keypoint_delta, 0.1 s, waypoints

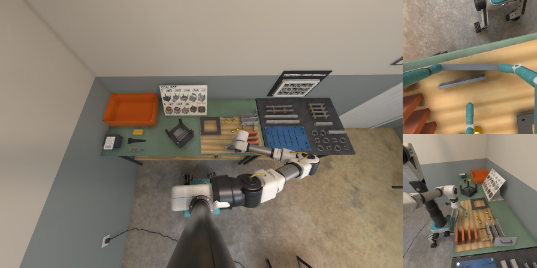R 274 1136 356, 1 100 7, -74 -4 67, 108, tips 0 -65 199, 57 35 199, -42 24 199. Base. Camera 1975, 0 92 39, 100 1 0

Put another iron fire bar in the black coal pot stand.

R481460520486500511510500489t500512500i486484500m502499500 B500499500
